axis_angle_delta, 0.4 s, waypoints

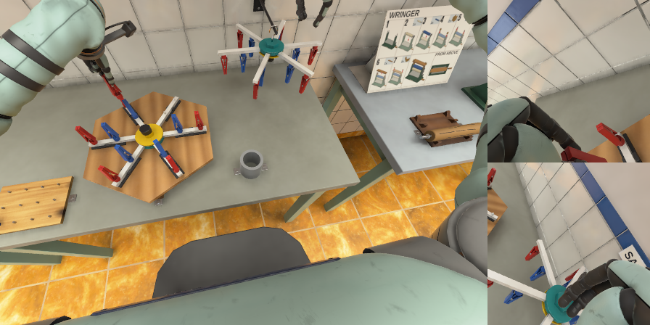R 581 -266 352, 0 0 -100, 82 57 0, 26, tips 13 20 105, 18 59 105, 3 59 105. L 594 244 244, 1 1 -100, -71 -70 -2, 2, tips 13 -28 104, 13 -48 105, 5 -38 52. Base. Camera 108 -14 588, 46 -11 -88, -19 -98 2

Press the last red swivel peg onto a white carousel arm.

right position: 0.0 -0.1 0.0; gripper: 2.5; thumb: 0.0 0.0 0.0; index: 0.0 0.0 0.0; middle: 0.0 0.0 0.0
left position: 5.3 -10.4 -3.3; rotation: 0.05 -0.02 1.00 10.7; gripper: 0.0; thumb: 0.1 -1.3 -0.5; index: 0.2 1.2 -0.5; middle: 0.0 0.0 0.0
